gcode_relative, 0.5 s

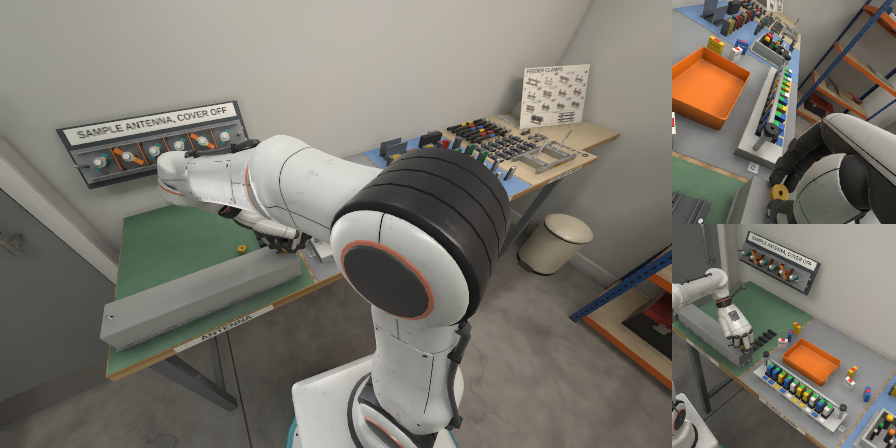R 461 123 106, 2 -1 -100, -6 -100 1, 17, tips 20 47 177, 34 84 178, 9 87 177, -14 60 80, -31 59 72. Base. Camera 18 132 611, 67 -23 -71, -32 -95 0

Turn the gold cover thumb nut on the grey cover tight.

G91 G1 X1.5 Y-1.8 Z-1.1 A-0.2 B0.0 C-57.1 S1.8
